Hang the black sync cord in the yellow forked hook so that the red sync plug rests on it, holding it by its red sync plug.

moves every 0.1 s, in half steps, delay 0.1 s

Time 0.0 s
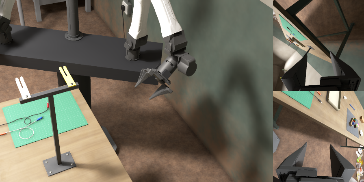C542 R350737530495574433425452453075 L518737509441560446579557476075

hold
L494496500500506494500
L481490499498516486500
L463484499500528475500
L446478497498542468500
L429474497498552459500
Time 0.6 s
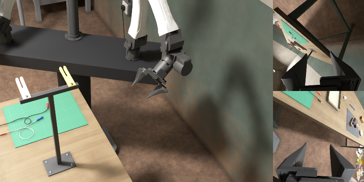C542 R350737530495574433425452453075 L512735509440566455580549466075

L413472499497560455500
L401472500496566453500
L395474502494568452497
L393478502493570454500
L392484505493570454496
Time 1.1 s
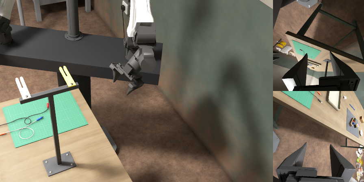C542 R350737530495574433425452453075 L491731510450584480566523429072

L389486503493572454500
L391490503491572457496
L392494505489572457500
L392494505487572458495
L391494503485572458500
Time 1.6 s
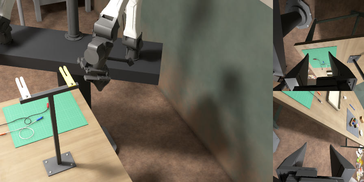C542 R350737530495574433425452453075 L468729510472596494525501403059

L392496498486572460495
L397498499484574461500
L399502499484574461496
L403504500482574461500
L408508496480574462497
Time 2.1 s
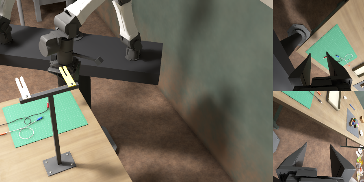C542 R350737530495574433425452453075 L446729509497599490471490405050

L412510494478574462500
L416514493478574462500
L418516492477574465500
L419516492475572467500
L430520491474570470500
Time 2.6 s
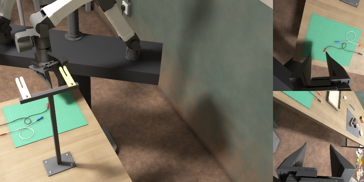C542 R350737530495574433425452453075 L429731508512595471424490436047

L445526493476564469500
L459528494479554472500
L474526496481544476500
L484522496485536481500
L489518497488526485500
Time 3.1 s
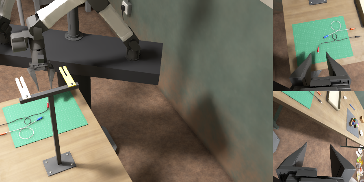C542 R350737530495574433425452453075 L420734506513587452405498470047

L494512500493518489500
hold
hold
hold
L506526500497502497493
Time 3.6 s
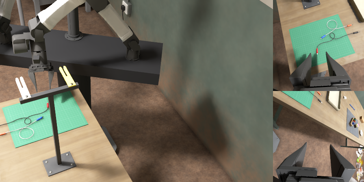C542 R350737530495574433425452453075 L419735506512585449403500477047

L512546499499502496486
L516558496499502494500
L515558492497504495497
L514554490
L516550490
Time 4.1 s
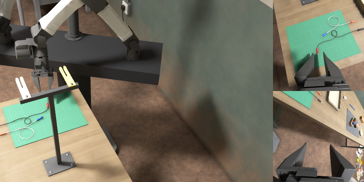C542 R350737530495574433425452453075 L421744505512584448402501479030

L515544488
L514538488
L512534491
L510530491
L511526493
